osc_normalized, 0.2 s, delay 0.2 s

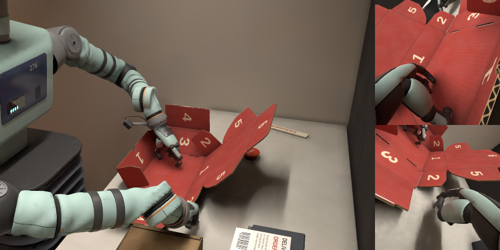R 563 -100 814, 4 13 -99, 31 94 14, 0, tips 27 65 79, 25 92 102, 5 34 54. L 413 195 805, 1 0 -100, -92 39 -2, 37, tips 13 -6 94, 13 -73 95, 5 -37 62. Base. Camera 783 -838 1467, -26 86 -44, 96 29 0

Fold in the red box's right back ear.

[-0.007, 0.122, -0.022, 0.049, -0.016, -0.004, 1.00, 0.000, 0.000, 0.000, 0.000, 0.000, 0.000, 0.000, 0.000, 0.000, 0.000, 0.000, 0.000, 0.000, 0.000, 0.000, 0.17, 0.000, 0.000, 0.000, 0.005, -0.008, 0.005, 0.000, 0.000, 0.000, 0.000, 0.000, 0.000]
